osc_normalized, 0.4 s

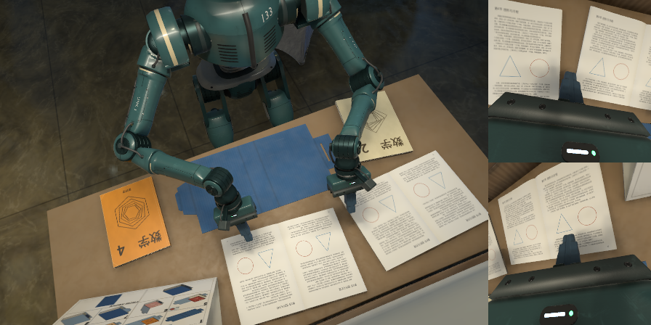R 584 -190 894, 54 12 -83, -9 -98 -20, 0. L 614 118 892, 52 -4 -85, -8 -100 0, 0. Base. Camera 863 -208 1878, -46 8 -89, 34 94 -9

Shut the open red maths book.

[0.000, 0.000, 0.000, 0.000, 0.000, 0.000, 1.00, 0.000, 0.000, 0.000, 0.000, 0.000, 0.000, 0.99, 0.069, 0.050, 0.000]
